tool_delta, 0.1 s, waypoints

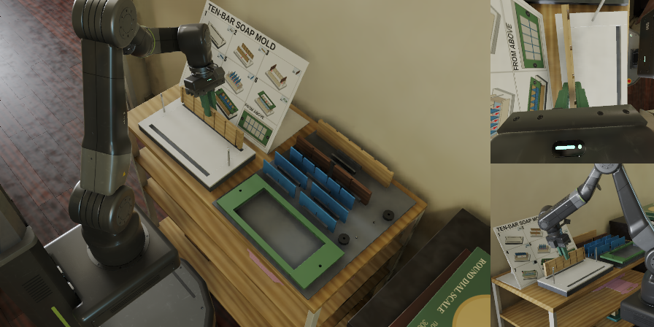R -107 1011 1014, 14 95 -28, -72 -10 -69, 12. Base. Camera 1824, 0 78 63, 100 0 0

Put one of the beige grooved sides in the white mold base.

R499499502500500500489 B500500500
